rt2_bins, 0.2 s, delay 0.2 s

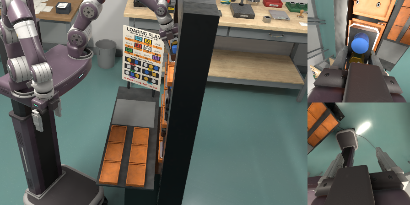R 274 -291 520, 0 1 -100, -1 -100 -1, 94. L 507 380 614, 38 17 -91, -83 -38 -41, 59. Base. Camera 1048 -1013 1399, -33 72 -60, 88 46 7

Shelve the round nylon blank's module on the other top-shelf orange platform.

0 128 128 128 128 128 128 0 129 129 130 127 129 128 104 128 128 128
